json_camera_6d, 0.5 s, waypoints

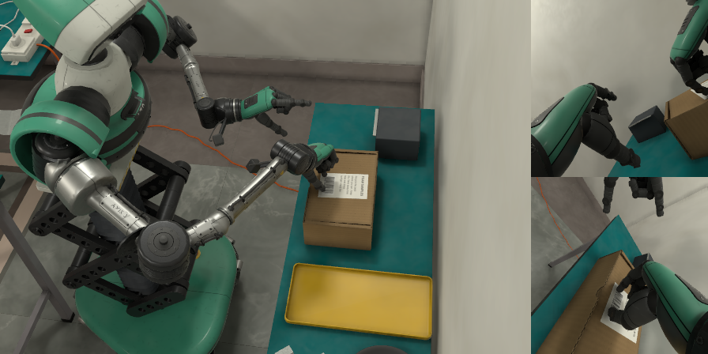R 135 6 1499, 42 64 65, 17 -75 64, 17, tips 14 25 124, 15 70 126, 7 43 72, -10 41 63, -21 40 58. L 75 -148 1591, 88 32 36, -48 58 66, 72, tips 15 13 123, 15 -106 124, 6 -44 74, -10 -41 66, -22 -39 59. Base. Camera 1236, -9 -66 -75
{"right": {"position": [0.135, 0.006, 1.499], "rotation": [-0.893, 0.158, 0.421, 0.167, -0.753, 0.636], "gripper": 0.017, "thumb": [0.014, 0.025, 0.124], "index": [0.015, 0.070, 0.126], "middle": [0.007, 0.043, 0.072], "ring": [-0.010, 0.041, 0.063], "little": [-0.021, 0.040, 0.058]}, "left": {"position": [0.075, -0.148, 1.591], "rotation": [-0.008, 0.750, -0.662, -0.480, 0.577, 0.660], "gripper": 0.072, "thumb": [0.015, 0.013, 0.123], "index": [0.015, -0.106, 0.124], "middle": [0.006, -0.044, 0.074], "ring": [-0.010, -0.041, 0.066], "little": [-0.022, -0.039, 0.059]}, "base": [0.000, 0.000, 0.000]}

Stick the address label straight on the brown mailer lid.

{"right": {"position": [0.106, 0.013, 1.417], "rotation": [-0.835, -0.007, 0.550, 0.336, -0.797, 0.501], "gripper": 0.071, "thumb": [0.015, -0.011, 0.124], "index": [0.015, 0.105, 0.123], "middle": [0.007, 0.043, 0.073], "ring": [-0.010, 0.041, 0.066], "little": [-0.021, 0.040, 0.059]}, "left": {"position": [0.075, -0.148, 1.591], "rotation": [-0.008, 0.750, -0.662, -0.480, 0.577, 0.660], "gripper": 0.072, "thumb": [0.015, 0.013, 0.123], "index": [0.015, -0.106, 0.124], "middle": [0.006, -0.044, 0.074], "ring": [-0.010, -0.041, 0.066], "little": [-0.022, -0.039, 0.059]}, "base": [0.000, 0.000, 0.000]}
